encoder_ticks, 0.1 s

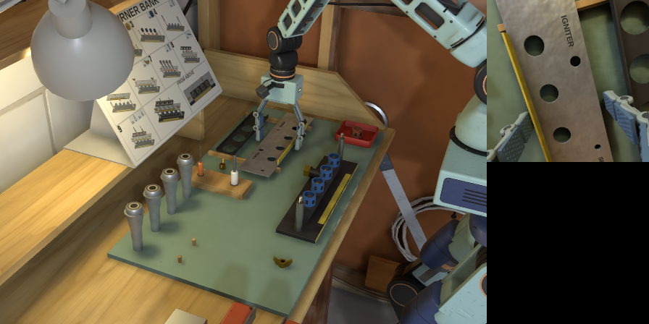R joints -2 50 -22 98 28 38 -125, 530 -124 35, 0 0 -100, 100 -1 0, 98. Torso joints 378. Base. Camera 55 1199 835, 34 -78 -53, -91 -41 2
2022,2618,1798,3162,2369,2477,627,98,378,0,0,2048

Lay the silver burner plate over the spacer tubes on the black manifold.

2022,2618,1798,3162,2369,2477,627,58,378,0,0,2048
